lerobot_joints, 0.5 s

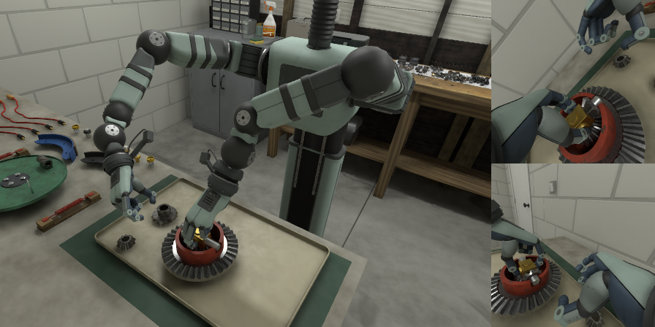R joints 108 34 33 76 -20 -30 -25, 601 -120 103, -22 65 -73, 90 42 11, 32, tips 12 9 91, 13 70 92, 5 36 62, -8 34 55. L joints 115 3 53 90 48 12 -1, 569 -7 73, 0 -8 -100, -100 1 0, 31, tips 12 -17 104, 19 -60 105, 5 -60 105, -8 -36 47. Torso joints 729. Base. Camera 916 317 572, -71 -44 -55, -55 83 5
{"right_j1.pos": 108.1, "right_j2.pos": 34.4, "right_j3.pos": 33.0, "right_j4.pos": 76.0, "right_j5.pos": -19.8, "right_j6.pos": -29.7, "right_j7.pos": -25.4, "right_grip.pos": 40, "right_thumb_x.pos": 12.5, "right_thumb_y.pos": 8.7, "right_thumb_z.pos": 91.1, "right_index_x.pos": 13.0, "right_index_y.pos": 70.1, "right_index_z.pos": 91.6, "right_middle_x.pos": 5.3, "right_middle_y.pos": 36.5, "right_middle_z.pos": 62.2, "right_ring_x.pos": -8.1, "right_ring_y.pos": 33.5, "right_ring_z.pos": 55.5, "left_j1.pos": 114.8, "left_j2.pos": 2.7, "left_j3.pos": 53.1, "left_j4.pos": 89.7, "left_j5.pos": 48.3, "left_j6.pos": 12.2, "left_j7.pos": -1.2, "left_grip.pos": 38, "left_thumb_x.pos": 12.5, "left_thumb_y.pos": -17.1, "left_thumb_z.pos": 104.4, "left_index_x.pos": 18.7, "left_index_y.pos": -60.4, "left_index_z.pos": 105.3, "left_middle_x.pos": 5.2, "left_middle_y.pos": -60.3, "left_middle_z.pos": 105.2, "left_ring_x.pos": -8.3, "left_ring_y.pos": -35.9, "left_ring_z.pos": 46.7, "t1.pos": 728.5, "forward.pos": 0.0, "left.pos": 0.0, "turn_left.pos": 0.0}

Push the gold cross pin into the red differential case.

{"right_j1.pos": 108.5, "right_j2.pos": 27.1, "right_j3.pos": 26.5, "right_j4.pos": 65.7, "right_j5.pos": -21.6, "right_j6.pos": -37.8, "right_j7.pos": -38.2, "right_grip.pos": 40, "right_thumb_x.pos": 12.6, "right_thumb_y.pos": 8.8, "right_thumb_z.pos": 91.1, "right_index_x.pos": 12.6, "right_index_y.pos": 69.9, "right_index_z.pos": 91.7, "right_middle_x.pos": 5.3, "right_middle_y.pos": 36.6, "right_middle_z.pos": 61.8, "right_ring_x.pos": -8.2, "right_ring_y.pos": 33.5, "right_ring_z.pos": 55.6, "left_j1.pos": 115.0, "left_j2.pos": 2.5, "left_j3.pos": 53.2, "left_j4.pos": 89.8, "left_j5.pos": 48.7, "left_j6.pos": 12.0, "left_j7.pos": -1.1, "left_grip.pos": 20, "left_thumb_x.pos": 14.6, "left_thumb_y.pos": -37.9, "left_thumb_z.pos": 99.3, "left_index_x.pos": 18.4, "left_index_y.pos": -50.1, "left_index_z.pos": 102.9, "left_middle_x.pos": 4.6, "left_middle_y.pos": -50.4, "left_middle_z.pos": 101.6, "left_ring_x.pos": -8.3, "left_ring_y.pos": -35.9, "left_ring_z.pos": 46.6, "t1.pos": 728.7, "forward.pos": -0.1, "left.pos": 0.0, "turn_left.pos": 0.0}
